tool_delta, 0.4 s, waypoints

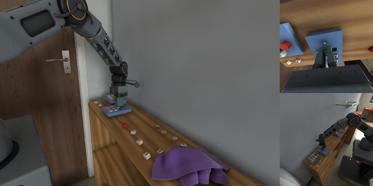R -105 266 715, 0 100 0, 55 0 -84, 9. Base. Camera 318, 1 28 96, 100 -2 0

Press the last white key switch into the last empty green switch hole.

R544647480500500531501 B500500500
